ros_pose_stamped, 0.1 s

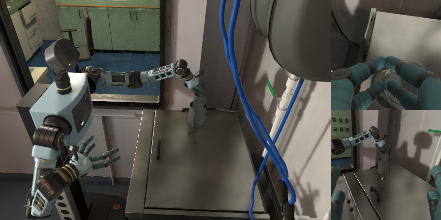R 315 -284 1349, 48 88 -7, 88 -47 11, 112, tips 19 -66 131, 19 66 131, -19 66 131, -19 -66 131. L 681 398 1167, 57 13 -81, 23 -97 1, 0, tips 19 6 131, 19 -7 130, -19 -8 131, -19 9 131. Camera 616 -921 2067, -9 78 -62, 99 12 1
right_pose: {position: {x: 0.3147, y: -0.2839, z: 1.3485}, orientation: {x: -0.608, y: -0.407, z: -0.603, w: 0.317}}
right_gripper: {position: 0.1117}
right_thumb: {thumb_x: 0.0186, thumb_y: -0.0658, thumb_z: 0.1312}
right_index: {index_x: 0.0186, index_y: 0.0657, index_z: 0.1312}
right_middle: {middle_x: -0.0186, middle_y: 0.0657, middle_z: 0.1312}
right_ring: {ring_x: -0.0186, ring_y: -0.0657, ring_z: 0.1312}
left_pose: {position: {x: 0.6813, y: 0.3976, z: 1.1666}, orientation: {x: -0.946, y: -0.112, z: -0.304, w: 0.032}}
left_gripper: {position: 0.0000}
left_thumb: {thumb_x: 0.0186, thumb_y: 0.0057, thumb_z: 0.1306}
left_index: {index_x: 0.0186, index_y: -0.0074, index_z: 0.1302}
left_middle: {middle_x: -0.0186, middle_y: -0.0079, middle_z: 0.1307}
left_ring: {ring_x: -0.0186, ring_y: 0.0087, ring_z: 0.1311}

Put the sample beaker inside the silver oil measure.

right_pose: {position: {x: 0.3149, y: -0.2838, z: 1.3483}, orientation: {x: -0.608, y: -0.407, z: -0.604, w: 0.317}}
left_pose: {position: {x: 0.6783, y: 0.4047, z: 1.1329}, orientation: {x: -0.947, y: -0.107, z: -0.301, w: 0.045}}
left_thumb: {thumb_x: 0.0186, thumb_y: 0.0029, thumb_z: 0.1289}
left_index: {index_x: 0.0186, index_y: -0.0040, index_z: 0.1287}
left_middle: {middle_x: -0.0186, middle_y: -0.0035, middle_z: 0.1286}
left_ring: {ring_x: -0.0186, ring_y: 0.0035, ring_z: 0.1286}
